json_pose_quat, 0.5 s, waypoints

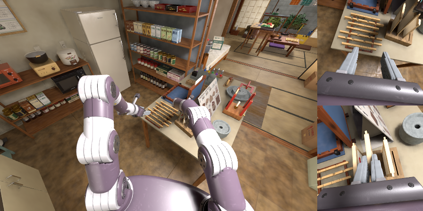R 691 -110 989, 55 -45 -71, -63 -77 -1, 11. L 543 204 1061, 62 -35 -70, -48 -88 1, 53. Base. Camera 24 16 1668, 69 12 -71, 18 -98 0
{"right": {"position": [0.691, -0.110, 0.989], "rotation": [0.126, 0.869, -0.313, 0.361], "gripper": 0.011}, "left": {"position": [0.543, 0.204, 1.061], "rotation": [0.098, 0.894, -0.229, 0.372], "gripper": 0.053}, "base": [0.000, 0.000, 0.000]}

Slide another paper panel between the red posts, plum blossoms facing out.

{"right": {"position": [0.690, -0.110, 1.103], "rotation": [0.127, 0.869, -0.314, 0.360], "gripper": 0.000}, "left": {"position": [0.581, 0.140, 1.047], "rotation": [0.107, 0.887, -0.253, 0.371], "gripper": 0.044}}
